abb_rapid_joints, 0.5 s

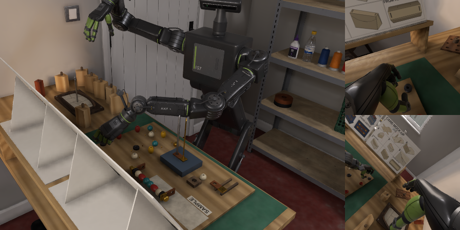R joints 122 71 -75 103 -89 101 -148, 418 -366 401, 0 0 -100, 100 0 0, 96, tips 15 -12 123, 21 106 124, 4 106 125, -13 107 122, -28 104 102. L joints 68 -4 -71 53 49 -49 55, 616 -160 48, -7 -42 -90, -98 18 0, 25, tips 16 -19 106, 17 -74 107, 7 -44 74, -10 -40 66, -21 -39 59. Torso joints 425. Base. Camera 1345 712 817, -70 -51 -50, -61 79 5
T_ROB_R: MoveAbsJ [122.3,70.7,-74.5,102.9,-89.2,101.2,-148.1], vmax, fine, tool0;
T_ROB_R: g_MoveTo 96.0;
T_ROB_R: Set_thumb [15.0,-12.0,123.1];
T_ROB_R: Set_index [21.1,105.6,124.2];
T_ROB_R: Set_middle [3.9,106.3,125.3];
T_ROB_R: Set_ring [-12.5,106.7,121.6];
T_ROB_R: Set_little [-28.1,104.4,102.2];
T_ROB_L: MoveAbsJ [68.2,-3.8,-71.2,53.0,48.7,-49.1,55.2], vmax, fine, tool0;
T_ROB_L: g_MoveTo 24.7;
T_ROB_L: Set_thumb [16.2,-19.3,106.5];
T_ROB_L: Set_index [16.6,-74.3,107.3];
T_ROB_L: Set_middle [6.6,-43.9,74.4];
T_ROB_L: Set_ring [-10.2,-40.0,65.9];
T_ROB_L: Set_little [-21.2,-39.3,59.2];
Set_torso [425.0];
Set_base [0.0,0.0,0.0];

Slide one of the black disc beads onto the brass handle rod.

T_ROB_R: MoveAbsJ [122.2,70.8,-74.5,102.9,-89.2,101.1,-148.1], vmax, fine, tool0;
T_ROB_L: MoveAbsJ [68.6,-4.6,-74.5,50.5,50.2,-46.0,56.1], vmax, fine, tool0;
T_ROB_L: g_MoveTo 24.8;
T_ROB_L: Set_thumb [16.1,-19.3,106.5];
T_ROB_L: Set_middle [6.6,-43.9,74.5];
T_ROB_L: Set_ring [-10.2,-39.9,65.9];
T_ROB_L: Set_little [-20.9,-39.4,59.2];
Set_base [0.2,0.1,0.0];
